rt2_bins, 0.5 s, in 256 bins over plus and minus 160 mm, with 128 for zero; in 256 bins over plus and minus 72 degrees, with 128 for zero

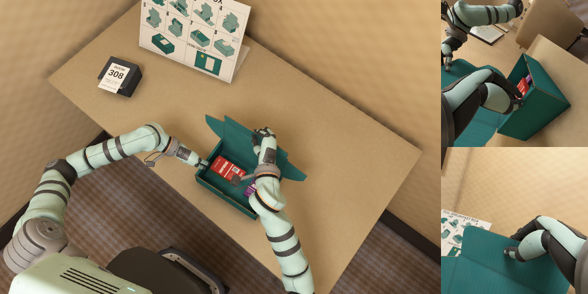R 597 -4 291, 45 64 -62, 81 0 59, 0, tips 14 31 104, 18 43 106, 4 41 102. L 486 118 93, 28 -34 -90, -7 93 -37, 1, tips 11 -34 103, 18 -48 105, 4 -48 105. Base. Camera 235 -139 1144, 30 21 -93, 56 -83 -1

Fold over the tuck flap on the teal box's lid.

0 105 129 118 128 98 128 255 128 128 128 128 128 128 128 128 128 128 128 128 128 128 128 212 129 130 128 128 128 128 128 128 128 128 128 128
